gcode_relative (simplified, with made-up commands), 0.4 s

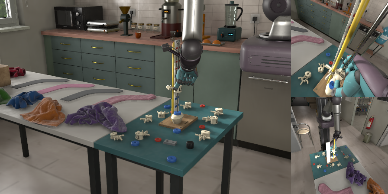R 439 -84 159, 33 3 -94, 11 -99 0, 21, tips 18 22 106, 17 70 108, 6 45 62, -10 43 56, -22 41 51. Base. Camera -64 1127 561, 45 -83 -32, -88 -47 -1

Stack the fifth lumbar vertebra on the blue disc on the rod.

G91 G1 X-0.1 Y0.0 Z-52.6 A0.0 B0.0 C0.0 S5.5
